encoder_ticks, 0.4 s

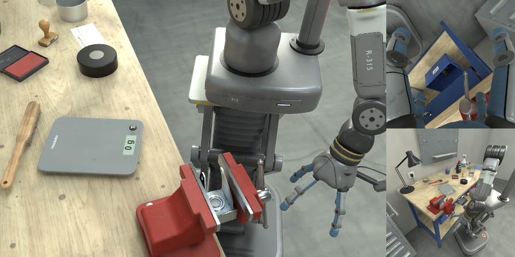R joints -35 39 113 -41 31 135, 367 150 935, 24 -24 -94, 40 -86 32, 126, tips 0 -73 123, 73 0 123, 0 71 124, -73 0 123. Torso joints 311. Camera 847 -53 1631, -68 -7 -73, -12 99 2
1649,2492,3334,1583,2401,3587,126,0,-73,123,73,0,123,0,71,124,-73,0,123,311

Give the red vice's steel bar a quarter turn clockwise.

1646,2480,3333,1599,2413,3571,126,0,-72,123,72,0,123,0,73,123,-72,0,123,311
